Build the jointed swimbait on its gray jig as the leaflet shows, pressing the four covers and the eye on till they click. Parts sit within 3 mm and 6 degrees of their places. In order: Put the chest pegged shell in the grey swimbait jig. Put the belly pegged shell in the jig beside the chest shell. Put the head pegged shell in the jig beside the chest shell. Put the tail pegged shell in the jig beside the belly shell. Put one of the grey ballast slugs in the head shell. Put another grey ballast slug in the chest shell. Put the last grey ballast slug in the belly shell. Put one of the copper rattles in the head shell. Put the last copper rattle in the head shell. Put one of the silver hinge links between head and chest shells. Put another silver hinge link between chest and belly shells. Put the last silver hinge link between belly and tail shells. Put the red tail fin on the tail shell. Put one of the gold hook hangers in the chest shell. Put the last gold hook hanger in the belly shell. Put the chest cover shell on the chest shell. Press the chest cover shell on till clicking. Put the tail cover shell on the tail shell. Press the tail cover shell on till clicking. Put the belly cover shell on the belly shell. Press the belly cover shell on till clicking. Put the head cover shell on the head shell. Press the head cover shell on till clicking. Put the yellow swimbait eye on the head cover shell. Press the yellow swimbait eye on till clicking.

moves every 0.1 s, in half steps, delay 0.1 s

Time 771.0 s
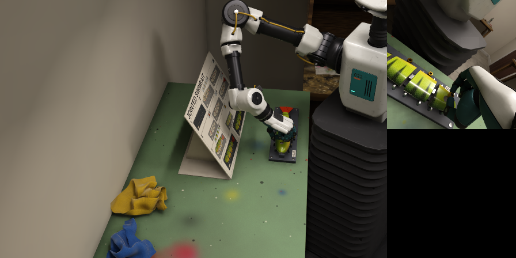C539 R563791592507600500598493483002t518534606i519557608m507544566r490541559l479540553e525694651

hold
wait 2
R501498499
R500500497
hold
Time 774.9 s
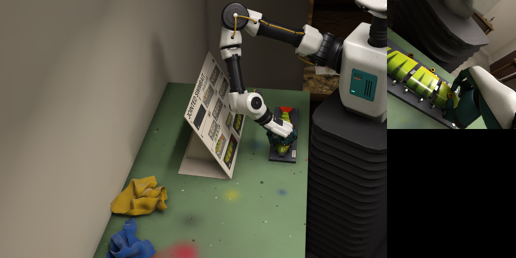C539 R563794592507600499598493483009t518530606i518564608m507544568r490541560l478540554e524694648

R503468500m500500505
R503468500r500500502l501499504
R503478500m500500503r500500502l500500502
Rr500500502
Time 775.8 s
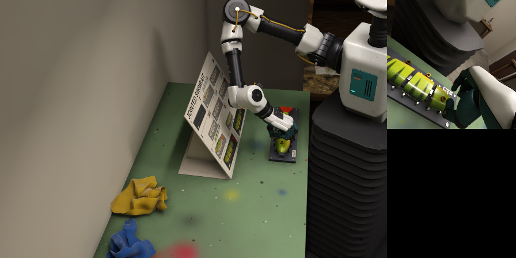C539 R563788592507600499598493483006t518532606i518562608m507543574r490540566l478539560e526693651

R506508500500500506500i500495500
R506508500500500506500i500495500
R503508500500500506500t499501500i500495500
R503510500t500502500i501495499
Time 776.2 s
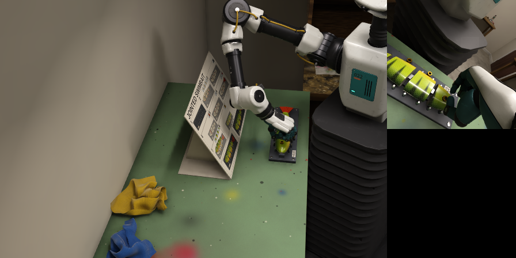C539 R563791592503600500599497483000t518536606i519556608m507543574r490540566l478539560e526692650

R503510500500500503500t500503500i501496499
R503510500500500503500t500503500
R503508500t500504500
R503508500t500504500
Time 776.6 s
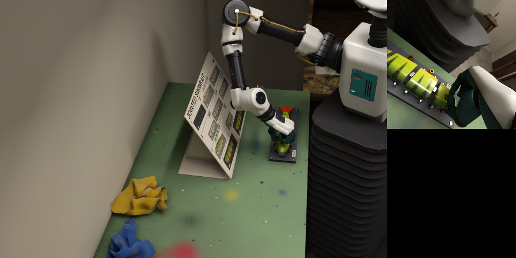C539 R563793592501600500599499483000t518538606i520552608m507544574r490540566l478539560e525693648

R503510500t500504500
R503510500t500501499i500498499r500500499
R503512500t501506496i501493496m500500498r500501498l501501498
R501514499t502513492i502486492m500500497r500500497l501500497
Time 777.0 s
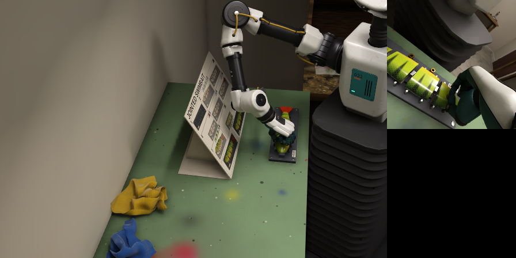C539 R563795592501600500599499483000t517541605i519552607m507544574r490540566l478539560e525693646

R500516500t504521486i505481486r500500497
R500518500i504481487m500500497r500500497l501500497
R500522500m500500497r500500497
R500498500m500500497r500500497l501500498
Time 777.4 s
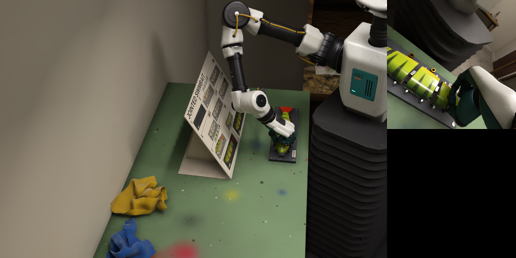C539 R563795592501600500599499483000t517540604i520551605m507544570r490540562l479539556e524693645

Rm500500497r500500497l500500498
Rm500500497l500500498
Rt504521485i504481485m500500497r500501497l500500498
Rm500500497l500501498
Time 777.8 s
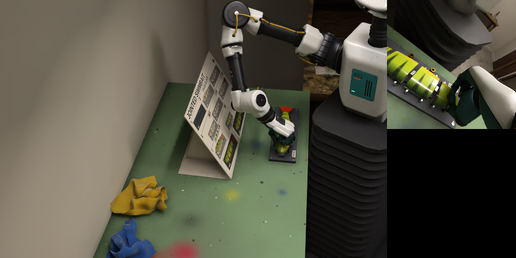C539 R563795592501600500599499483000t517541605i520550607m507544567r490540559l479539554e525693647

Rm500500497
R501498501t504519487i504483487m500500499
R501492501500500503500t502508495i501494494m499500503r500500502l500500502
R501482501t501494500i499510500m499501507r500499506l500499506
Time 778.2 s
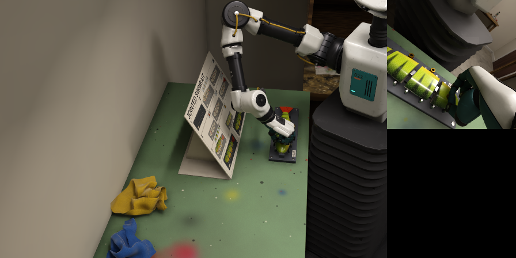C539 R563795592500600500599500483000t517541606i520550607m507544564r490541557l479540552e525693647

R503470500t500487501i498516501m499501508r500499505l500499505
R503464500m500500506
R503462500t499490501i497509501m500499504r500500502l500500502
R504468498r500500502
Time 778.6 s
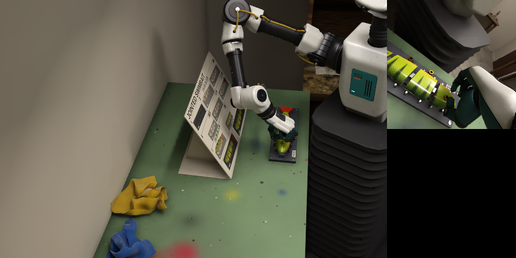C539 R563789592499600500599501483010t517530606i518565608m506544572r490540562l478539557e527691652

hold
R501494499m500500501r500500502l501500501
Rl501500501
hold
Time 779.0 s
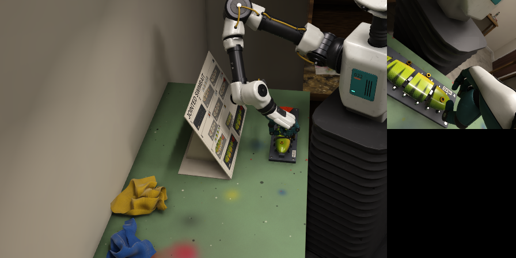C539 R563786592500600500599500483013t517527606i517567608m506543574r490540565l479539559e527691653

R503486500t499490501i499511500
R503462500t498483509i498520513
R501434499t499477516i497530518
R501408499t499470515i499527514
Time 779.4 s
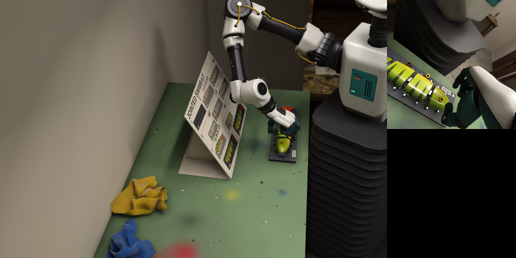C539 R563781592499600500599500483032t516516611i515581616m506543574r490540565l479539559e529689657

R504392498t503476508
R504392498t499486502i501508499
R503404500t499495499
R501424499
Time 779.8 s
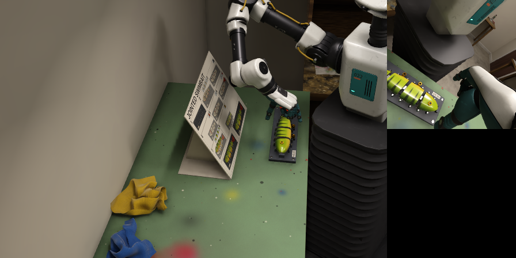C539 R563760592499600499599501483071t516489623i515605624m506543574r490540565l479539559e536683665

R501448499
R503472497
hold
hold
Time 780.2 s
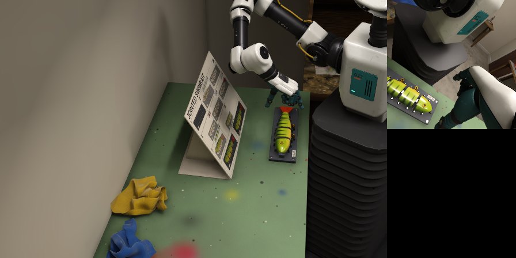C539 R563751592499600500599501483071t515488623i515604624m506543574r490540566l479539559e538680666

hold
hold
hold
hold
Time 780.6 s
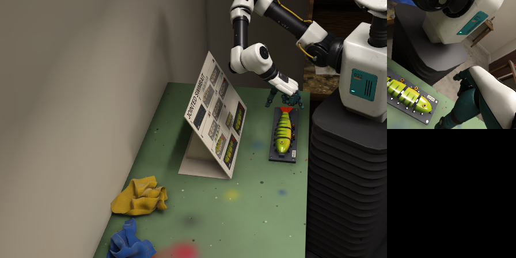C539 R563751592500600500599500483071t515488623i515604624m506543574r490540566l479539559e538680666

hold
hold
hold
hold
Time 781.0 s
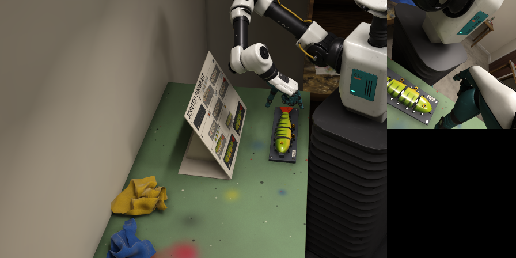C539 R563751592500600500599500483071t515488623i515604624m506543574r490540566l479539559e538680666

done
